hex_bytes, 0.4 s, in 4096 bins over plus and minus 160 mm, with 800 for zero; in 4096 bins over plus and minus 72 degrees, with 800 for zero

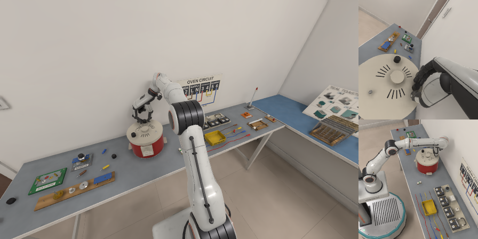R -237 507 648, 1 100 -2, -98 0 -18, 30, tips 22 41 176, 33 93 178, 8 92 178, -14 60 81, -32 59 74. Camera 682, 0 61 79, 100 0 0

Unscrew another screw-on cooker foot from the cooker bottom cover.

8108018087FF7F8B71C3B8008008008027E87FF8008008008037E58678097E084F
